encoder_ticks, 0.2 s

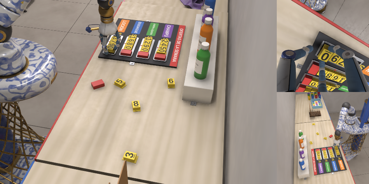R joints -44 44 8 101 -9 36 -31, 366 360 45, -1 -1 -100, 3 100 -1, 47, tips 0 -39 147, 25 11 149, -26 12 149. Torso joints 583. Base. Camera 791 -866 945, -16 71 -68, 98 22 0
1551,2550,2137,3200,1942,2455,1694,47,0,-39,147,25,11,149,-26,12,149,583,0,0,2048

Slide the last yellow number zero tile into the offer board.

1548,2562,2135,3199,1940,2444,1697,32,0,-39,147,14,10,146,-15,10,146,583,0,0,2048
